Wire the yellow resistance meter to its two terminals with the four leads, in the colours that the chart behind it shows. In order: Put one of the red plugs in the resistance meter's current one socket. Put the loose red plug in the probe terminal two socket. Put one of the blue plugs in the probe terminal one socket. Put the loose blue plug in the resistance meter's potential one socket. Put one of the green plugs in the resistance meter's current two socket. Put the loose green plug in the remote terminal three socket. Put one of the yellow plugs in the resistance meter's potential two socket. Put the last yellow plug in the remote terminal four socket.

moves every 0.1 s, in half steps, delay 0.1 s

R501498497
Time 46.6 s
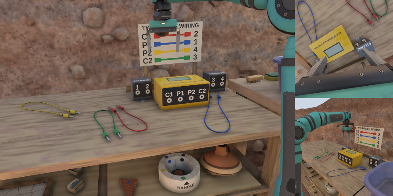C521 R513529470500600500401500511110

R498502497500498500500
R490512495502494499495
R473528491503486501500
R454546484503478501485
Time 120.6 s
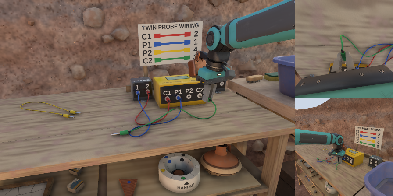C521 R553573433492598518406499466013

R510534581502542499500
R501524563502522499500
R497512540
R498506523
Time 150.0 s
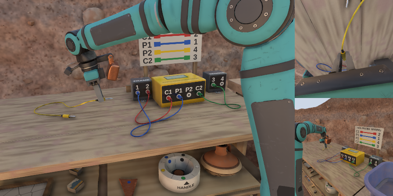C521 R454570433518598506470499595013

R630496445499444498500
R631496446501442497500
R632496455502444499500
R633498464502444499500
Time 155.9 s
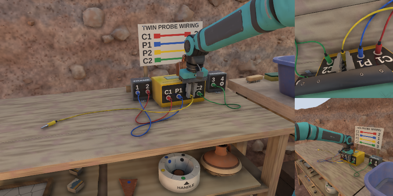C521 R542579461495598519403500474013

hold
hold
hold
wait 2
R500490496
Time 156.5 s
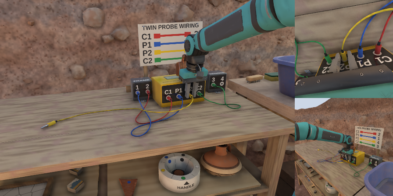C521 R542579460495598519404500473023

R500478493500498500500
R494452487500492500500
R487428480500484500500
R472404470500470500500
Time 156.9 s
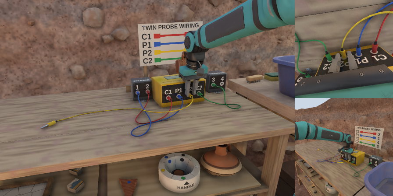C521 R541572459494598518405500469023

R457392461500460500500
R436404450500452500500
R420424439498448501500
R400454426497446499500
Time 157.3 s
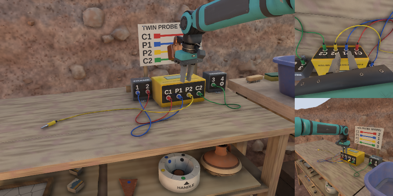C521 R531556451490598516417501445023

R385476418497444499503
R376492415499444498500
R374498416498444501500
R369500426498446501500
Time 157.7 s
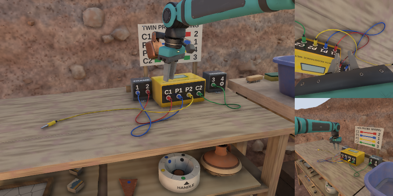C521 R510552437487598511440501420026

R366500440498446501500
R357502460498446501500
R352500474498444501503
R349500485497444499500
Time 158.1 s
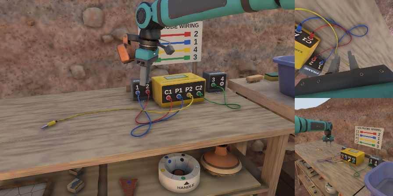C521 R485553429484599506470501405029

R348500491499444498500
R349500493500446500500
R347500492498446501500
R348500491498446501500
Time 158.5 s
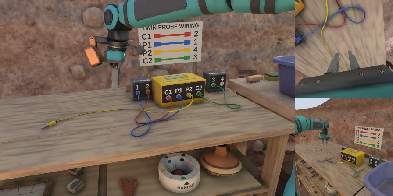C521 R458552427484599500504501400029

R349500493500444500500
R350500494500444500500
R352500493500446500503
R356510493500446500500
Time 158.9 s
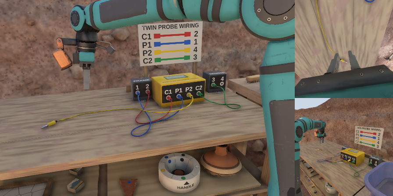C521 R431553427486599495538500407032

R365524492500446500500
R383550493500446500500
R401576496500446500500
R421592495500450500500
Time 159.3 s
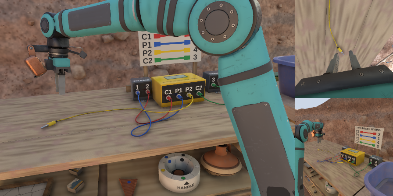C521 R409560426490599491566500425032

R441594497501456502500
R460576497501466502500
R475552497501478502500
R486524497500488500500
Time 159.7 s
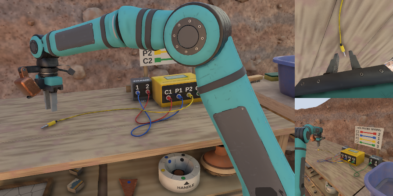C521 R400575426492599489582500442032

R496508498
hold
hold
hold
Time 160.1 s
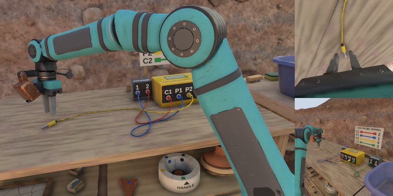C521 R399577426492599488583500444032

hold
R501510497
R501526497500498500500
R499548498
R499558498
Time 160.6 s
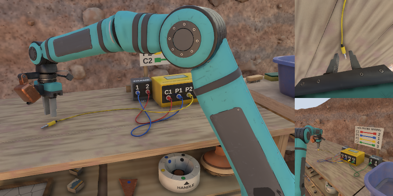C521 R399581426492599488583500445032

R499550498500498500500
R501532497
R501512497
R502504496500500500468
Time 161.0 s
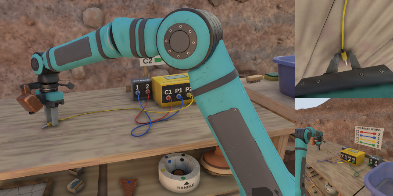C521 R399589426492599488584500445032

R502498499
hold
R502496499
hold
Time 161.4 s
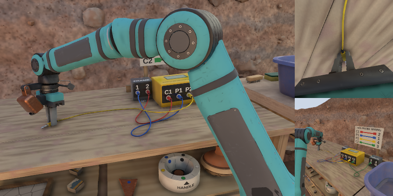C521 R399589426493599488584500445013

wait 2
R502488499
R506476499
R517454497501506502500
R534436493501512502500
R560422491501522502500
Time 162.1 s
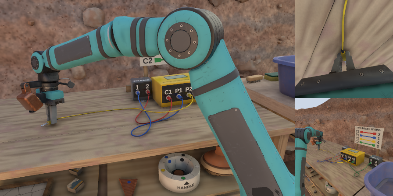C521 R400584426492599488583500444013

R582420489500528500500
R606434485500536500500
R623452485500538500500
R636474484500540500500
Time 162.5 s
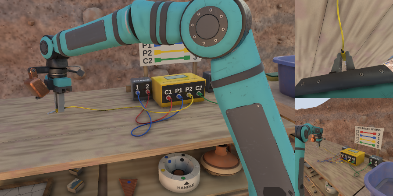C521 R415572423489599490571501430013

R642486482499540498500
R645494483501540497500
R647498482501540497500
R647498482502540499500
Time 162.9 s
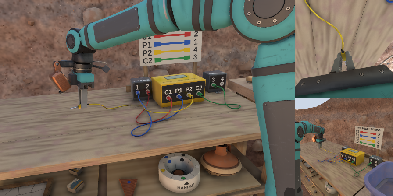C521 R440570421488599493552500414013

R647498482500542500500
R647496482500542500500
R645496483500540500500
R647496486500540500500
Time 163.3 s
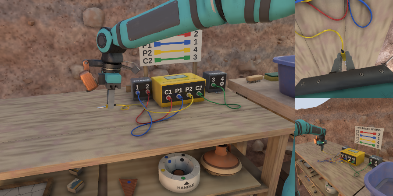C521 R466570418486599496528500404013

R646498492500540500500
R646498501501540497500
R645498506501540497500
R648498514501540497500
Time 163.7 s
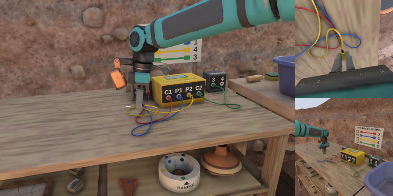C521 R492570416485599499504500400013

R647498517500540500500
R648496521502540499500
R646496522502540499500
R646496522501542497500
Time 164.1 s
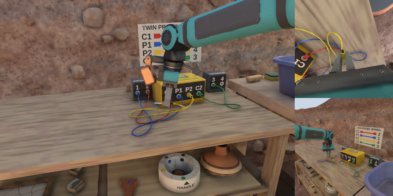C521 R518570419485599503479500402013

R648498521501542497500
R648498521501540497500
R648498521501540497500
R647498524501540497500
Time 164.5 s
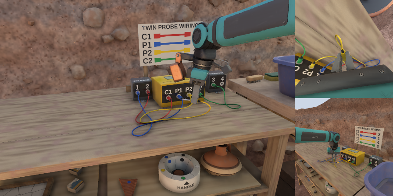C521 R544570423486599507455499411013

R645498528501540497500
R638496539501540497500
R630496553501540497500
R620496576501542497500
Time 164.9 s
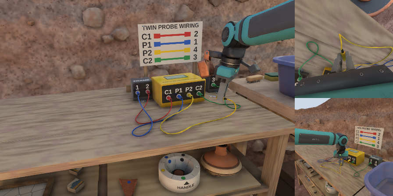C521 R566570427488599509436499423013

R612498593501542497500
R602498606501540497500
R593498612501540497500
R574498619502540499500
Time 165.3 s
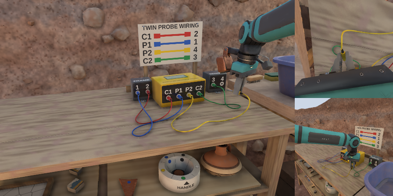C521 R589570444491599512417499444013

R552502625502540499500
R525514631502540499500
R504524632502538499500
R489534622502532499500
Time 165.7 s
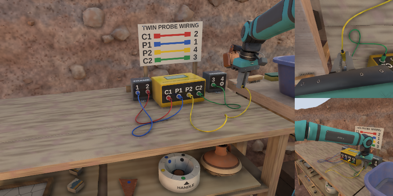C521 R597571463494599513407499464013

R483538609500524500500
R485534585500514500500
R489526561
R493512538503502501500
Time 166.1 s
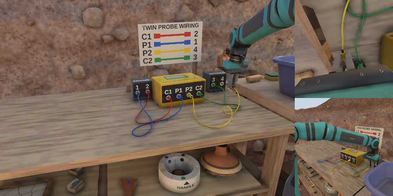C521 R596578485497599513402500480013

R494504520
hold
R499498503
R500496500
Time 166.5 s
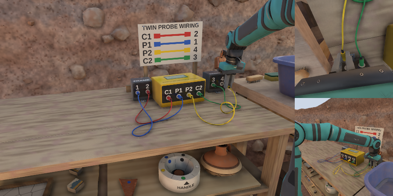C521 R595580488497599515402500481013

hold
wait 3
R499498503499500498500
R497496507
R495496515
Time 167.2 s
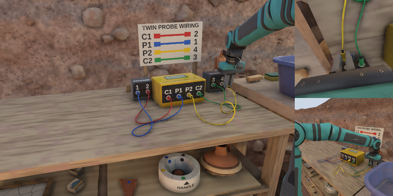C521 R595579489497599514402500481013

R494496518
R496498519
R495498522
R496498519
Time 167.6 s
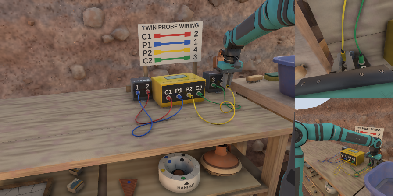C521 R594579492498599514402500481013

R496498517
R496498512
R496498512
R497498514
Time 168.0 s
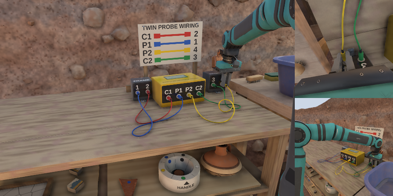C521 R593579495498599513402500481013

R496498517
R496498517
R496498517
R496498517
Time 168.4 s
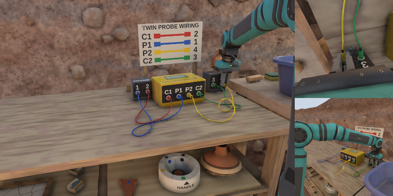C521 R593579496498599513402500481013

R495498515
hold
R497498511504502500500
hold
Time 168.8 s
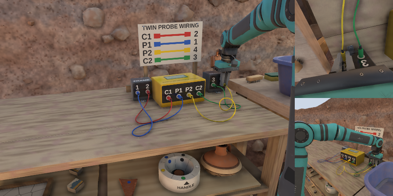C521 R593579497498599512402500481013

hold
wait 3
R498498504
R500498496
hold
